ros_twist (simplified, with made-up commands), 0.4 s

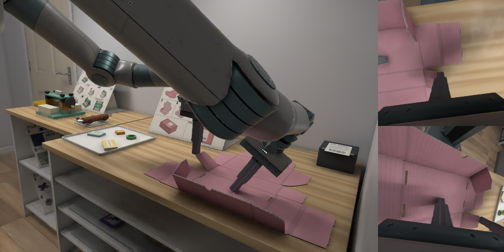R 634 -140 17, -24 45 -86, -27 82 50, 0. L 640 69 58, -1 4 -100, -34 94 4, 0. Base. Camera 133 -612 375, 55 79 -26, 83 -56 4

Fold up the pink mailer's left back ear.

right_twist: {linear: {x: 0.000, y: 0.000, z: 0.000}, angular: {x: 0.00, y: 0.00, z: 0.00}}
right_gripper: {position: 0.000}
left_twist: {linear: {x: -0.020, y: 0.054, z: -0.033}, angular: {x: -0.27, y: -0.10, z: 0.00}}
left_gripper: {position: 0.000}
cmd_vel: {linear: {x: 0.000, y: -0.001}, angular: {z: -0.002}}
